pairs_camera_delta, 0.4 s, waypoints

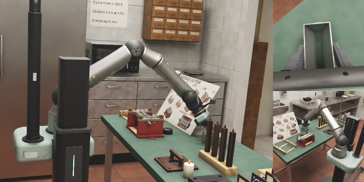R 382 213 1759, 55 84 -5, -33 15 -93, 55. Camera 1407, 7 -98 -18

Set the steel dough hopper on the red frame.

position x=+0 y=-11 z=-2 rotation rx=+0.2 ry=+0.2 rz=+0.2 grip=-10
